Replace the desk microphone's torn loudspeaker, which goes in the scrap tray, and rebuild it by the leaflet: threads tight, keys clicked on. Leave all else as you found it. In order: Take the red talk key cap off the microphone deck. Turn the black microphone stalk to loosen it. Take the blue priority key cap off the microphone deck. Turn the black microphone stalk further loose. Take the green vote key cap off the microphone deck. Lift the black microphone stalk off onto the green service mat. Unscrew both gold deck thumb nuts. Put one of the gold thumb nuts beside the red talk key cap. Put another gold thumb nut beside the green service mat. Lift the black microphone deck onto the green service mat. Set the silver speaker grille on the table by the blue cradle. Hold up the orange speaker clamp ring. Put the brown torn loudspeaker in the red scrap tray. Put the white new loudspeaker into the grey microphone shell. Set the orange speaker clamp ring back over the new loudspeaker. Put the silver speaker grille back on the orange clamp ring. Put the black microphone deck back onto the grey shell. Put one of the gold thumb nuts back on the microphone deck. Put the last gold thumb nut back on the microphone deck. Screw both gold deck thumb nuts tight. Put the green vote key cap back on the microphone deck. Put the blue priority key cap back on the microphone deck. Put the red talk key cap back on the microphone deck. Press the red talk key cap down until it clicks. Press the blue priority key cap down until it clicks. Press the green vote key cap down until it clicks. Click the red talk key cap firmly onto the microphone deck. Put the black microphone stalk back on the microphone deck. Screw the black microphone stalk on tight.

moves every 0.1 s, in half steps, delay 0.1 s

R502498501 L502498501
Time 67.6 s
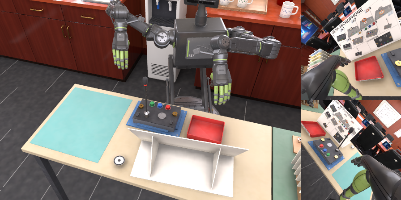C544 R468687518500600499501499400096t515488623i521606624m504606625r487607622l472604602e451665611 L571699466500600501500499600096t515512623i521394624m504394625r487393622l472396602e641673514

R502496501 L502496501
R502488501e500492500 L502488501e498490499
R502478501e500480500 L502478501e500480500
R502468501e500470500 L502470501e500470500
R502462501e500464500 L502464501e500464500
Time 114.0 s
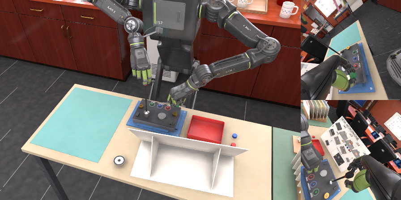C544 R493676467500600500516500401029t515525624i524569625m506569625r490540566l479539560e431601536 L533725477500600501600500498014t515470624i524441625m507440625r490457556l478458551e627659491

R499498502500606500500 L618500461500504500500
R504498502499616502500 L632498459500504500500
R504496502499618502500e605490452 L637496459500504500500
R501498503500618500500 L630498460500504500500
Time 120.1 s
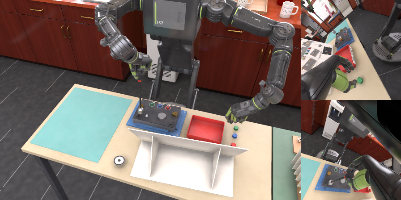C544 R484670465500600500565500576013t514532624i524559625m506563625r490543556l478542551e450627514 L597731455499600500598501478030t515476624i524431625m506431625r490460566l478461559e645651508

R383498491498588499500e395500559 L392480522501582498500
R374498491500596500500e399498569 L381492523500592500500
R367498490500600500500t502510497m500495498e409498576 L375496525500598500500
R366504489498602499500t502512497i498494498m500494498e419500577 L372496528500598500500e371520417
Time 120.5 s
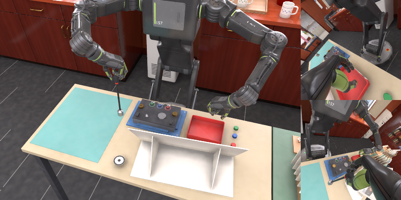C544 R462671463500600500595500530013t514532624i524559625m506562625r490543556l478542551e427627527 L577725458500600500574500433030t515476624i524430625m506430625r490460566l478461559e631656494

R368514489498600499500m500494497e432504574 L374498529500596500500e360516427
R375526489500596500500e446508567 L380496525500594500500e353512441
R383536491499590502500e460510556 L389498525501586498500e353508459
R398540491499578502500t502512496e471512544 L404498521500572500500e372504475
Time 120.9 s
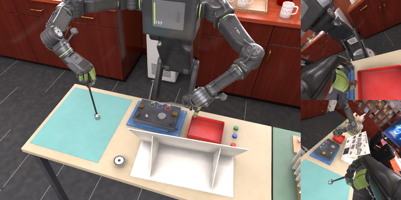C544 R429674460501600501585500448013t514532624i523559625m506562625r490543556l478542551e411628544 L547725464500600501499501400030t515476624i524430625m506430625r490460566l478461559e603659479

R418542492499566502500e482512529 L423502517500560500500e394502490
R443540495499548502500e490512517 L452506513500542500500
R464536496499532502500 L474508508500524500500
R486528498499516502500 L492506503
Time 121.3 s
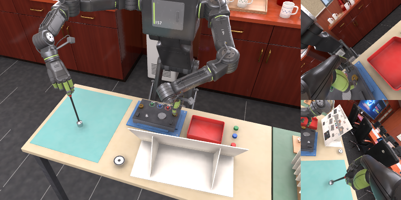C544 R409684458501600500549500413013t515532624i523559625m506562625r490543556l478541551e406630552 L529726468501600501455501411030t515476624i524430625m506430625r490460566l478461559e580660476

R500518500t501509498i499495499m500496499 L499502502499502502500
Rt500503499i500498499m500499499
Rt500499500i500501500m500501500
Rt500497500i500503500m500503500
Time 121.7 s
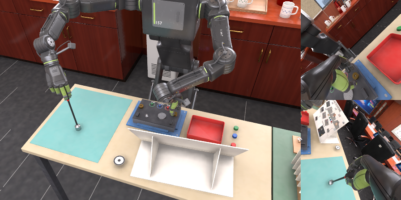C544 R407689458500600500543500410014t515532624i523559625m506562625r490543556l478542551e406632552 L528727468500600501451501413030t515476624i524430625m506430625r490460566l478461559e578660476

Rt500495500i500505500m500505500
Rt501485500i500518500m500515500r500498504l500499504
Rt501488500i500515500m500511500r500499504l500499503
Ri500510500r500498507l501498506 L504498502
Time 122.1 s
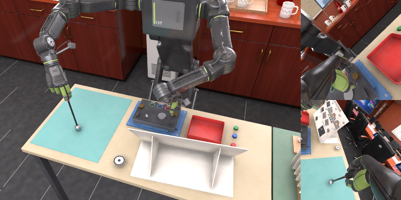C544 R407688458500600500543500410027t515526624i524566625m506569625r490543556l478541551e406632553 L527727468500600501451501413030t515476624i524430625m506430625r490460566l478461559e578660476

Rt500498500r500500504l501499503
Rr500500504
Rr500500502l500500502
Rr500500502l501499502
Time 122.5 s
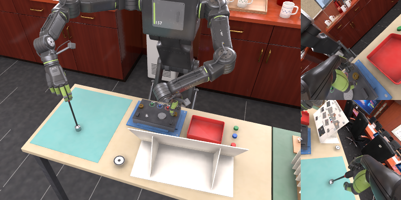C544 R407688458500600500543500410044t515517624i524576625m506576625r490541563l479539556e406632553 L528727468500600501451501413030t515476624i524430625m506430625r490460566l478461559e578660476

Rl500500502
Rr500500501l500500502
Rr500499501
hold
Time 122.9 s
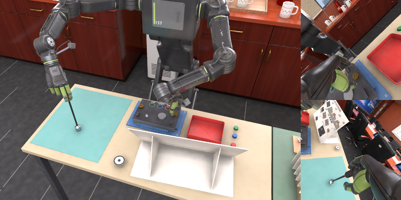C544 R407688458500600500543500410044t515517624i524576625m506576625r490541565l479539558e406632552 L528727468500600501451501413030t515476624i524430625m506430625r490460566l478461559e578660476

Rr500499501
L504498502
R506496501 L506498501
hold
